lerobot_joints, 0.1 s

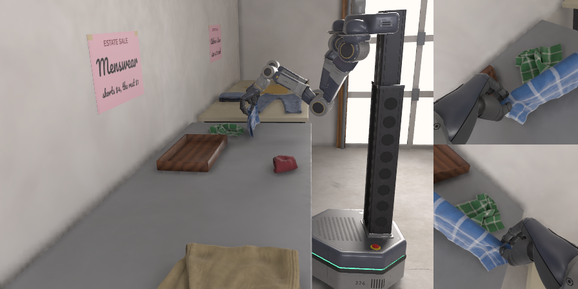R joints -5 25 16 97 0 -84 -10, 544 -241 902, 0 0 -100, 100 -2 0, 0, tips 16 42 123, 22 55 125, 4 54 124, -12 50 122, -27 52 109. L joints -40 35 16 82 -22 -80 18, 553 -17 902, 0 0 -100, -100 6 0, 0, tips 15 -42 123, 21 -56 125, 4 -53 124, -13 -49 122, -28 -51 109. Torso joints 599. Base. Camera 389 1973 1357, 16 -94 -30, -99 -15 -5
{"right_j1.pos": -5.3, "right_j2.pos": 24.7, "right_j3.pos": 15.9, "right_j4.pos": 97.4, "right_j5.pos": -0.4, "right_j6.pos": -84.5, "right_j7.pos": -10.2, "right_grip.pos": 0, "right_thumb_x.pos": 15.8, "right_thumb_y.pos": 42.1, "right_thumb_z.pos": 122.7, "right_index_x.pos": 21.7, "right_index_y.pos": 55.2, "right_index_z.pos": 125.4, "right_middle_x.pos": 4.0, "right_middle_y.pos": 54.2, "right_middle_z.pos": 124.1, "right_ring_x.pos": -12.5, "right_ring_y.pos": 49.8, "right_ring_z.pos": 122.0, "right_little_x.pos": -27.5, "right_little_y.pos": 52.0, "right_little_z.pos": 109.3, "left_j1.pos": -40.5, "left_j2.pos": 34.9, "left_j3.pos": 16.0, "left_j4.pos": 82.2, "left_j5.pos": -21.9, "left_j6.pos": -80.2, "left_j7.pos": 18.0, "left_grip.pos": 0, "left_thumb_x.pos": 15.4, "left_thumb_y.pos": -41.8, "left_thumb_z.pos": 123.1, "left_index_x.pos": 20.6, "left_index_y.pos": -55.5, "left_index_z.pos": 125.4, "left_middle_x.pos": 3.6, "left_middle_y.pos": -52.6, "left_middle_z.pos": 124.4, "left_ring_x.pos": -12.5, "left_ring_y.pos": -49.3, "left_ring_z.pos": 121.9, "left_little_x.pos": -28.0, "left_little_y.pos": -51.5, "left_little_z.pos": 108.7, "t1.pos": 598.9, "forward.pos": 0.0, "left.pos": 0.0, "turn_left.pos": 0.0}

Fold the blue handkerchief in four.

{"right_j1.pos": -5.3, "right_j2.pos": 24.7, "right_j3.pos": 15.9, "right_j4.pos": 97.4, "right_j5.pos": -0.4, "right_j6.pos": -84.4, "right_j7.pos": -10.2, "right_grip.pos": 0, "right_thumb_x.pos": 16.7, "right_thumb_y.pos": 49.4, "right_thumb_z.pos": 120.0, "right_index_x.pos": 21.0, "right_index_y.pos": 48.7, "right_index_z.pos": 123.1, "right_middle_x.pos": 4.1, "right_middle_y.pos": 53.3, "right_middle_z.pos": 123.8, "right_ring_x.pos": -12.5, "right_ring_y.pos": 49.7, "right_ring_z.pos": 122.0, "right_little_x.pos": -27.5, "right_little_y.pos": 51.9, "right_little_z.pos": 109.3, "left_j1.pos": -40.5, "left_j2.pos": 34.9, "left_j3.pos": 16.0, "left_j4.pos": 82.2, "left_j5.pos": -21.9, "left_j6.pos": -80.2, "left_j7.pos": 18.0, "left_grip.pos": 0, "left_thumb_x.pos": 16.8, "left_thumb_y.pos": -50.1, "left_thumb_z.pos": 119.9, "left_index_x.pos": 20.1, "left_index_y.pos": -47.5, "left_index_z.pos": 122.4, "left_middle_x.pos": 3.9, "left_middle_y.pos": -51.6, "left_middle_z.pos": 124.1, "left_ring_x.pos": -12.5, "left_ring_y.pos": -49.9, "left_ring_z.pos": 121.9, "left_little_x.pos": -27.9, "left_little_y.pos": -51.4, "left_little_z.pos": 108.8, "t1.pos": 598.9, "forward.pos": 0.0, "left.pos": 0.1, "turn_left.pos": 0.0}
